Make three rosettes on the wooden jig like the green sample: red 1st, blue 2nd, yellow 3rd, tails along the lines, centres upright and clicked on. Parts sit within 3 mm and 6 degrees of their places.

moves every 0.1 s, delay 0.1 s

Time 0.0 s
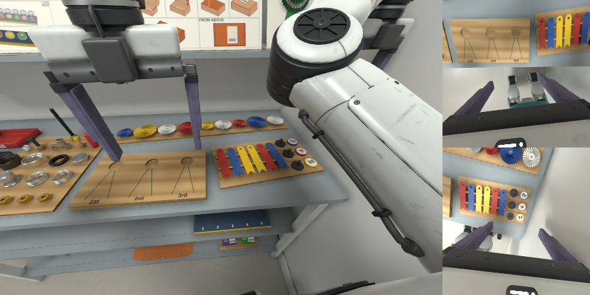C541 R576545345500600500597500522128e526511300 L472546298500600500598500522128e408492261 E488542

hold
E504490
E511468
E520445
E523437
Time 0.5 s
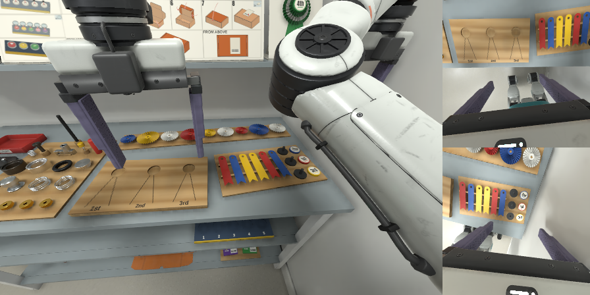C537 R579547342500600500598500520128e528513299 L474548298500600500598500519128e409493262 E489537

E517452
hold
hold
hold
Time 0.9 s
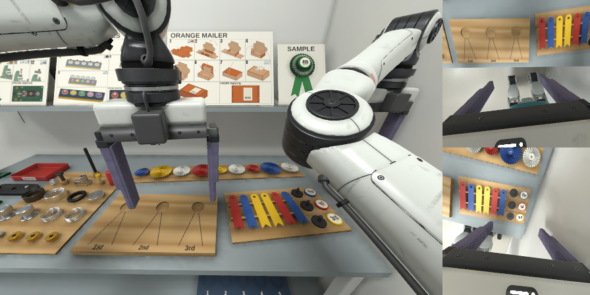C526 R587552335500600500599500513128e533517295 L479553298500600500599500512128e411498268 E493526

hold
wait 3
B500500503
B500500510
B500500518
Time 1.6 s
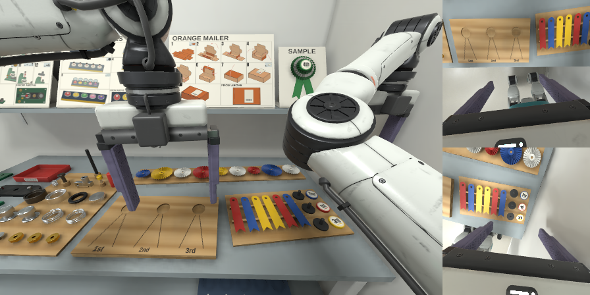C525 R588552335500600500599500512128e533518295 L479553298500600500599500512128e411498268 E493526

B500500526
R499500500 B500500533
L499500500 B500500541
R499500501 B500500548
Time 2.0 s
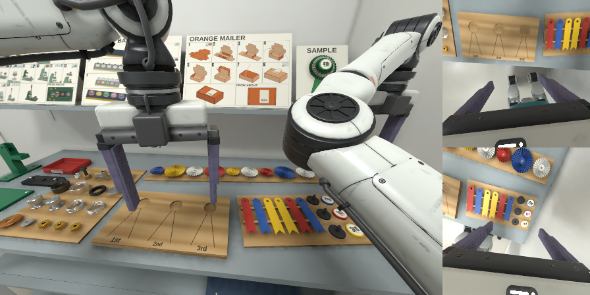C525 R587552335500600500599500512128e534518295 L479553298500600500599500512128e412498269 E493526

B500500554
B500500560
B500500565
B500500570
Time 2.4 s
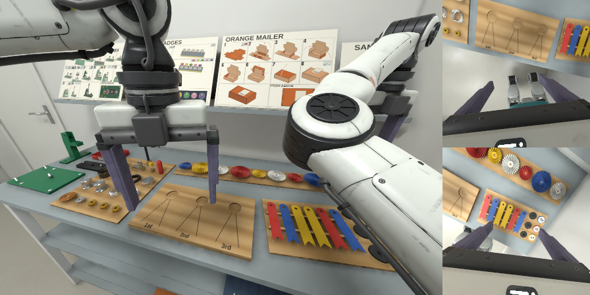C525 R587552335500600500599500512128e535518294 L479553298500600500599500512128e413498270 E493526

R499500500 B500500574
B500500577
B500500579
B500500581
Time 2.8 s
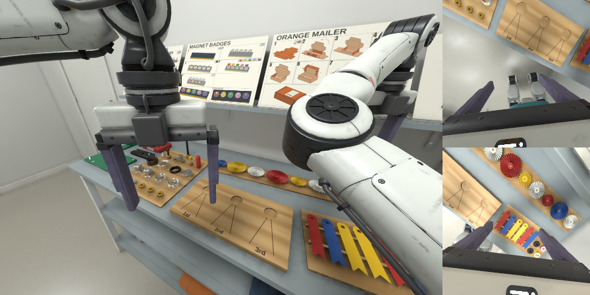C525 R587552335500600500599500512128e535518294 L479553298500600500599500512128e413498270 E493526

L499500499 B500500582
B500500582
B500500581
B500500579
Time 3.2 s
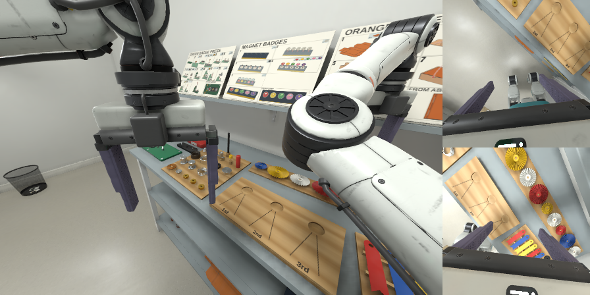C525 R587552335500600500599500512128e535518294 L478553298500600500599500512128e413498270 E493526

B500500577
B500500574
B500500570
L501500500 B500500566
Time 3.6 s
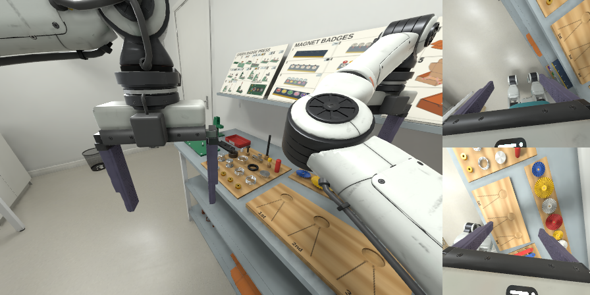C525 R587552335500600500599500512128e535518294 L478553298500600500599500512128e412498270 E493526

B500500561
B500500554
B500500548
R501500500 B500500541
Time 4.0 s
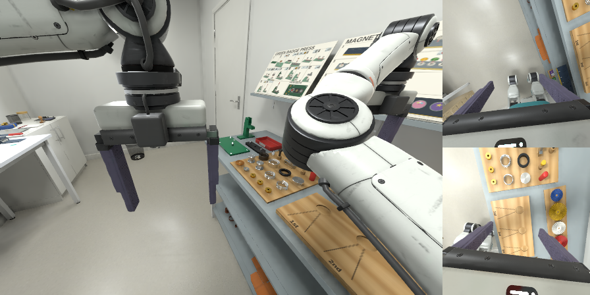C525 R587552335500600500599500512128e534518295 L479553298500600500599500512128e412498269 E493526

B500500534
R501500499 B500500526
B500500519
L501500501 B500500511
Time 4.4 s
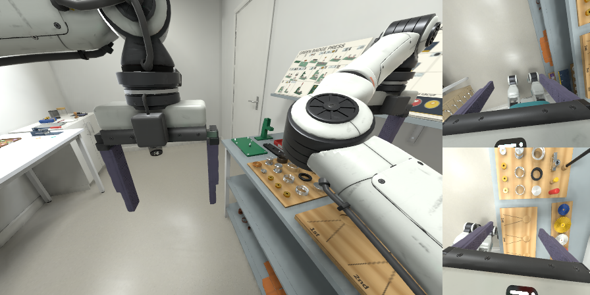C525 R587552335500600500599500512128e533518295 L479553298500600500599500512128e411498268 E493526

R501500500
L501500500
hold
hold
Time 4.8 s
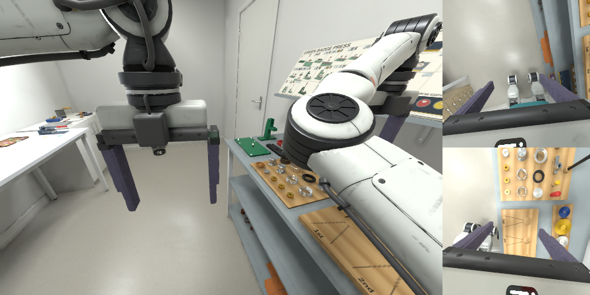C525 R588552335500600500599500512128e533518295 L479553298500600500599500512128e411498268 E493526

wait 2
R501500500
R502500499500499499500
R503499499500498499500
R505499498500498499500
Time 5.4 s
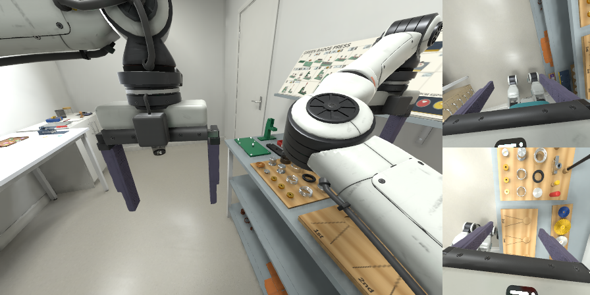C525 R588552334501600500599499513128e533518295 L479553298500600500599500512128e411498268 E493526

R507499498500497498500e503504503
R508498497499496497500e503505503
R510498497499495497500e504503503
R512497496499495496500e503504503
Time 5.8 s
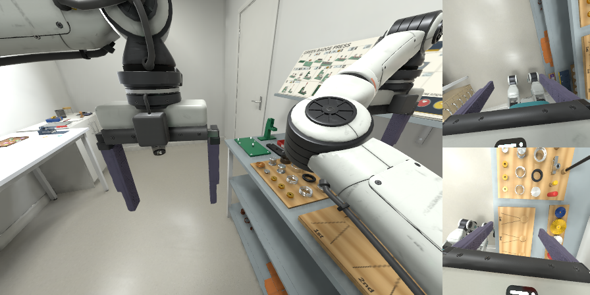C525 R591551333504600499598496519128e534519296 L479553298500600500599500512128e411498268 E493526

R513497495499494496500e503506503
R513497495498493495500e503506503
R514496494498493495500e505506504
R516495493498492495500e505507504
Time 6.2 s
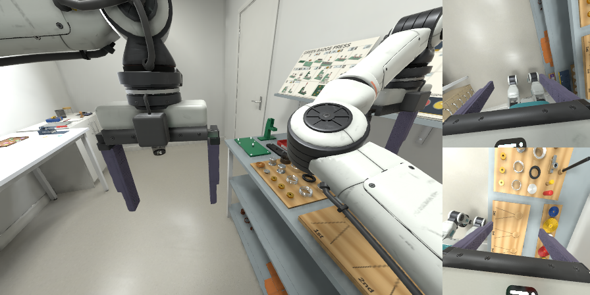C525 R597550331511599498595490528128e535521297 L479553298500600500599500512128e411498268 E493526

R517495492497491494500e505508504
R517493492496490493500e505509504
R517492492495489493500e507509505
R518492491495489493500e507510505
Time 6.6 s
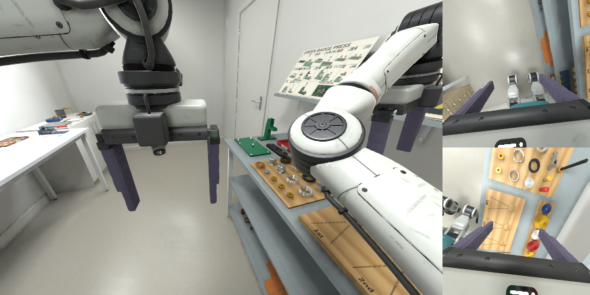C525 R604547328521598496589483542128e538524299 L479553298500600500599500512128e411498268 E493526

R518491489494489492500e507510505
R517489489493488492500e506511504
R517488489491487491500e508512505
R517487488490486491500e509513505
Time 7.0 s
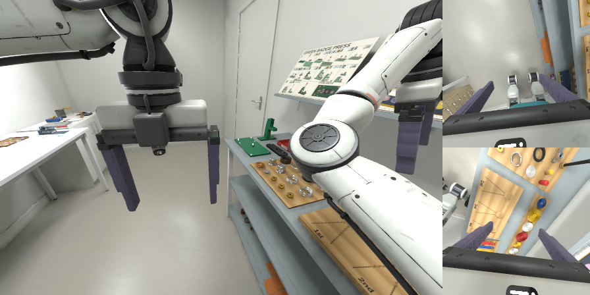C525 R612542323533594491577478560128e541528301 L479553298500600500599500512128e411498268 E493526

R516486488489486491500e507513504
R515485487488486491500e508513504
R513483487486486491500e509515504
R511482488484486491500e511517504
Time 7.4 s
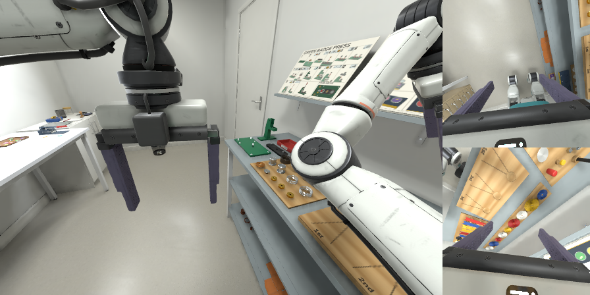C525 R619536318548586484559481578128e544534303 L479553298500600500599500512128e411498268 E493526

R509481488482485491500e509517503
R507481488481485492500e511517503
R505479490479485492500e510518502
R503479491477486492500e510517502
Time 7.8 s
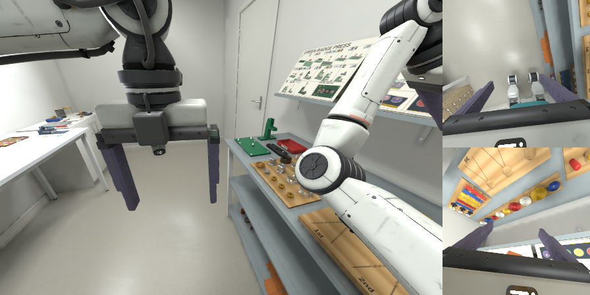C525 R623527313564573475538498593128e549541305 L479553298500600500599500512128e411498268 E493526

R499478492475486492500e512520501
R496478493474487492500e512519501
R493479494472488493500e512519500
R490479497470489493500e511520499
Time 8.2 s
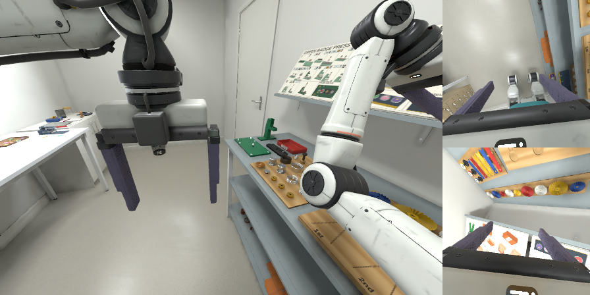C525 R622517309578553466520531593128e553549305 L479553298500600500599500512128e411498268 E493526

R487480499468490493500e513522498
R483482501466492494500e513522497
R480484503465494495500e512519497
R477486505464495495500e513522495
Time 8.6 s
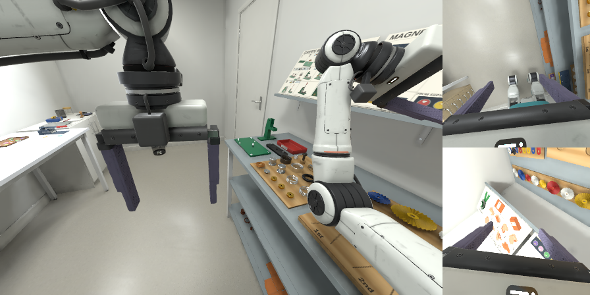C525 R615509309587525458513571569128e558559304 L479553298500600500599500512128e411498268 E493526

R474489507463497495500e514522494
R471492509462499495500e514522493
R469496510461501495500e515521493
R468498512460503494500e518521491
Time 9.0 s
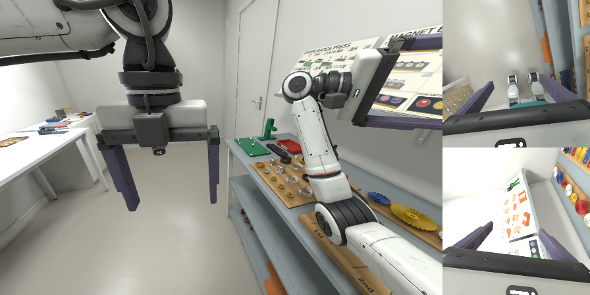C525 R603505313590492457518596520128e564568302 L479553298500600500599500512128e411498268 E493526

R470497512461505491500e526517490
R480490511468506486500e539509489
R494481509478503482500e549498489
R503474509488498479500e553490487
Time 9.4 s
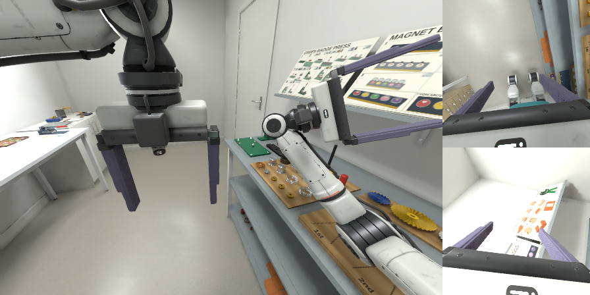C525 R592502318582455465534588468128e576575298 L479553298500600500599500512128e411498268 E493526

R502470512494491474500e552487484
R494469521498482468500e550488479
R485473529499472465500e546491475
R479482534497466467500e542491473
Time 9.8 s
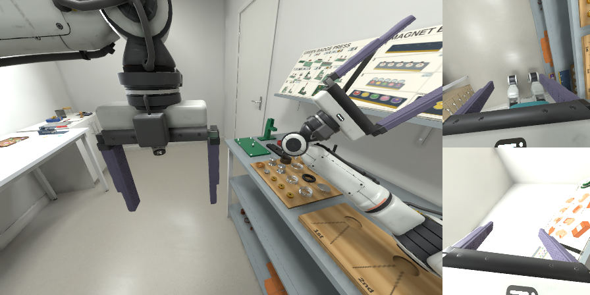C525 R591489325560422483574562473128e599571291 L479553298500600500599500512128e411498268 E493526

R475494536494463471500e538490472
R473506538489461475500e535488471
R473517539484461479500e533487469
R475528539479461484500e530486468
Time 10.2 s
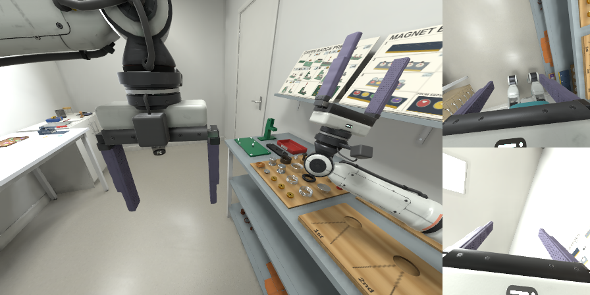C525 R580488342522404518595525519128e615566279 L479553298500600500599500512128e411498268 E493526

R478540537475462489500e528485466
R480550533471464494500e525483466
R480557529467465497500e522481466
R476558524465467499500e518479470
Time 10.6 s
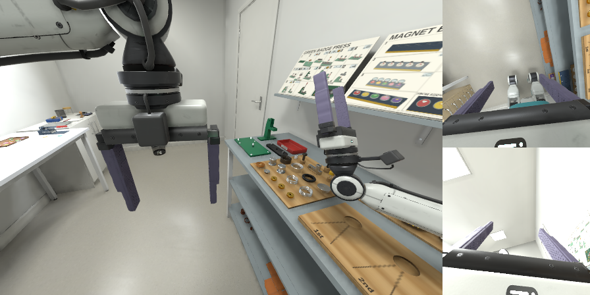C525 R570507357487419557575529559128e628560265 L479553298500600500599500512128e411498268 E493526

R468551516467471498500
R461538509472475496500
R458529503476479494500
R459524498478482492500e503489496
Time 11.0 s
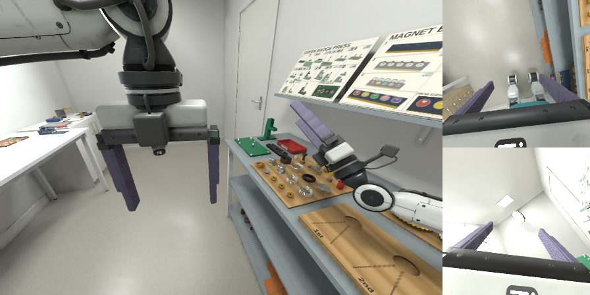C525 R555528363456452576550557565128e633553255 L479553298500600500599500512128e411498268 E493526

R462524494479483491500e502488498
R467525490480485490500e501492498
R472529488479488489500e501494499
R477530485479490489500e502492499
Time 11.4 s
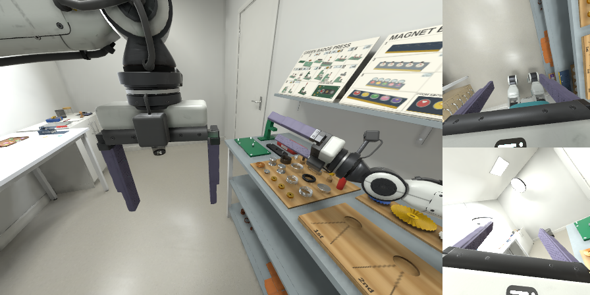C525 R540539360434483573544570556128e634549254 L479553298500600500599500512128e411498268 E493526

R483530482479491489500e502492499
R489531481479493489500e501495498
R495532480480495489500e501496499
R499530479481497488500e501495499
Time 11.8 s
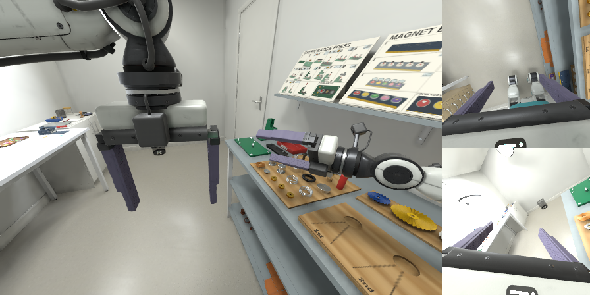C525 R534552352426517565550578538128e634546253 L479553298500600500599500512128e411498268 E493526

R504529478481499488500e501495498
R509528478481500488500e501494498 Le500499499
R513527478482501488500
R516524478484502488500
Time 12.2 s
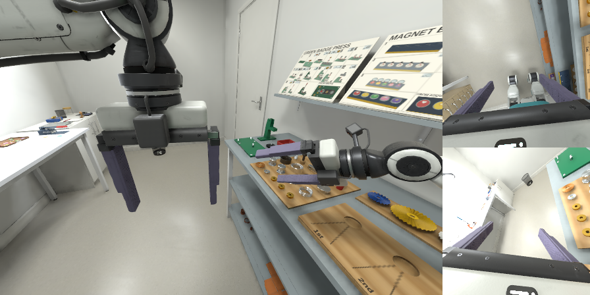C525 R537565343431547555564575516128e635544252 L479553298500600500599500512128e411498268 E493526

R519522478484503488500
R522520478485505488500
R524518478486506488500
R525515479487506489500
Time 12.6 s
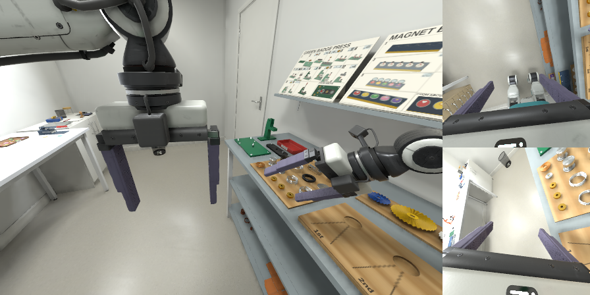C525 R545574333445570546577564495128e635543251 L479553298500600500599500512128e411498268 E493526

R526512480488506489500
R526511480489506489500e500494498 Le501500500
R526509480490507489500
R526506480490507489500
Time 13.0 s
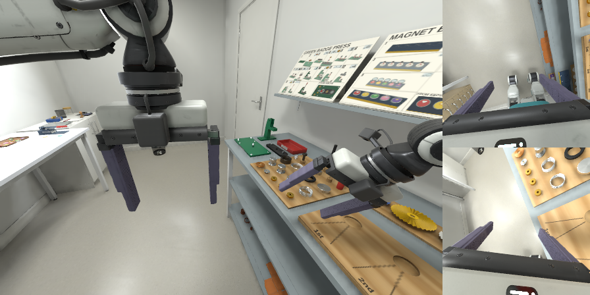C525 R557579324462585537585548478128e635541249 L479553298500600500599500512128e411498268 E493526

R525506481490507490500
R523504481492507491500
R522503481492506491500
R520502481492505491500
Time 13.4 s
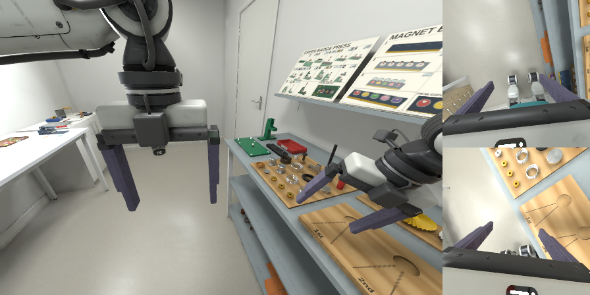C525 R568581315478593529587532463128e636541248 L479553298500600500599500512128e411498267 E493526

R517502481493505492500
R515501481494504492500
R514501481494504493500
R512501483494503494500e499496499
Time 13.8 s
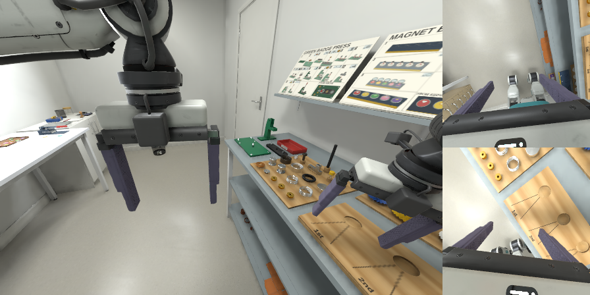C525 R575582307492598520587517455128e636540248 L479553298500600500599500512128e411498268 E493526

R511500484494502494500e500496499
R510499486495502495500e500498500
R508500487496502496500e499499500
R507500489497502496500
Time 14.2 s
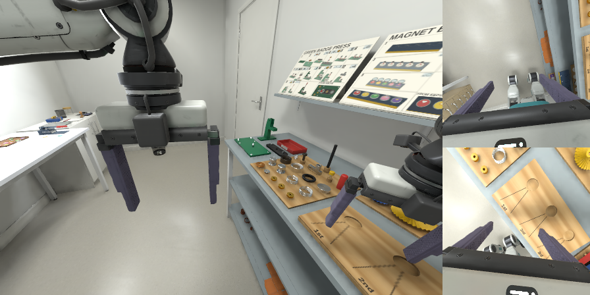C525 R580582300500599513587506450128e636539247 L479553298500600500599500512128e411498267 E493526

R506500492497501497500
R504500494498501498500
R502500496498501498500
R501499498499500499500
